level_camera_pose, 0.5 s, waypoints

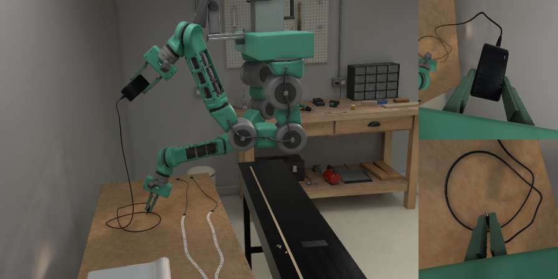R -295 738 1549, -43 89 -18, -90 -42 11, 8. L -255 200 1398, -77 64 2, -64 -77 2, 48. Base. Camera 1633, -2 28 96, 100 6 0
R426685637457589482410458511008 L436550600423564502436423502048 B500500500

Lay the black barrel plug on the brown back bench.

R433689632459589481411466529000 L436550600423564502436423502039
